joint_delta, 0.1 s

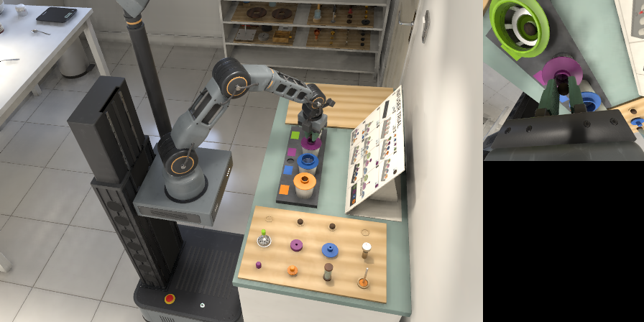R joints -36 37 92 1 49 -30, 472 303 126, 3 4 -100, 91 -42 1, 19. Torso joints 480. Base. Camera 566 -885 1268, -21 65 -73, 97 23 -8

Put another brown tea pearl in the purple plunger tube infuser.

R499503501501497500498 B500500500
